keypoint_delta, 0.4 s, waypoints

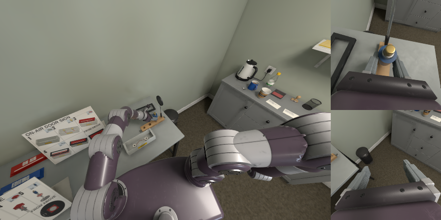R 391 610 243, 19 65 74, 98 -10 -16, 94. L -100 823 562, 58 71 40, 57 -1 -82, 41. Base. Camera 922, 0 79 61, 100 0 0

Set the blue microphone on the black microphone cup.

R500500500500500500500500500 L498440498494499510505499493 B500500500
